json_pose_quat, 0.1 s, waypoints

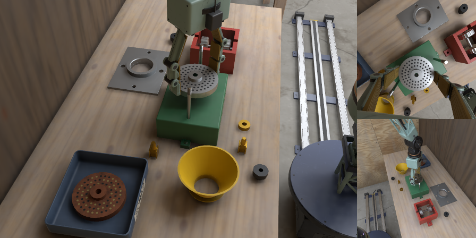R 640 276 953, 0 0 -100, -64 -77 0, 119. Camera 543 1009 1555, 13 -69 -72, -98 -19 1
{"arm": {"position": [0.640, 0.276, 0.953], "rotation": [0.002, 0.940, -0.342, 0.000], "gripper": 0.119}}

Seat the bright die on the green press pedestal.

{"arm": {"position": [0.639, 0.275, 0.946], "rotation": [0.001, 0.940, -0.342, 0.001], "gripper": 0.104}}
